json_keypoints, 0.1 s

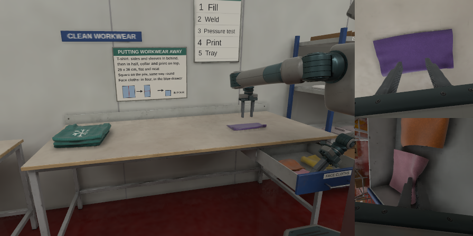R 181 63 676, -1 71 -70, 0 -70 -71, 10. L 732 162 893, 0 1 -100, 0 -100 -1, 62. Base. Camera -725 997 1285, 95 -19 -24, -20 -98 -2
{"right": {"points": [182.0, -21.9, 760.1, 181.2, 74.0, 686.3, 181.2, 53.0, 665.1]}, "left": {"points": [732.5, 161.3, 1012.6, 732.3, 121.2, 892.4, 732.4, 202.7, 892.8]}, "base": [0.0, 0.0, 0.000]}

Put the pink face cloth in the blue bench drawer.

{"right": {"points": [182.8, -28.0, 760.3, 181.9, 66.8, 685.5, 181.9, 47.7, 666.2]}, "left": {"points": [732.5, 161.3, 1012.4, 732.3, 121.2, 892.2, 732.4, 202.7, 892.6]}}
